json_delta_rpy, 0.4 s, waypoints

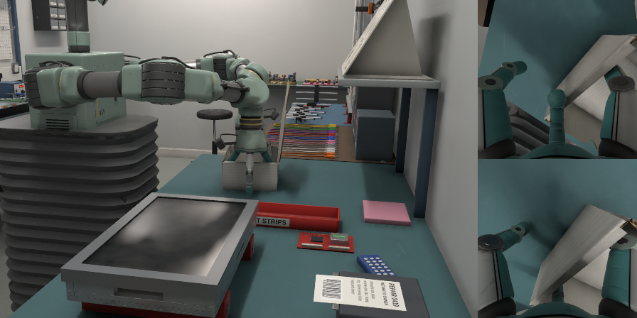R 547 -110 20, 1 -6 -100, -15 99 -7, 96, tips 0 -56 147, 51 30 147, -46 29 147. L 499 120 50, -9 16 -98, 93 -34 -14, 82, tips 0 65 146, 53 -30 146, 19 10 92. Base. Camera 755 -1368 404, -18 95 -24, 98 19 1

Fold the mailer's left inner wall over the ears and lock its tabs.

{"right": {"position": {"x": -0.2, "y": -5.3, "z": -20.6}, "rotation": {"roll": -3.0, "pitch": -0.6, "yaw": 0.4}, "grip": 0.57, "thumb": {"thumb_x": 0.0, "thumb_y": 0.4, "thumb_z": 0.0}, "index": {"index_x": -20.6, "index_y": -14.2, "index_z": -0.1}, "middle": {"middle_x": 8.0, "middle_y": -2.0, "middle_z": 0.0}}, "left": {"position": {"x": 0.2, "y": 4.7, "z": -19.9}, "rotation": {"roll": 1.7, "pitch": 0.0, "yaw": 0.6}, "grip": 0.48, "thumb": {"thumb_x": 0.0, "thumb_y": -2.8, "thumb_z": 0.5}, "index": {"index_x": 0.0, "index_y": 0.1, "index_z": 0.0}, "middle": {"middle_x": -4.9, "middle_y": 0.0, "middle_z": 12.0}}}
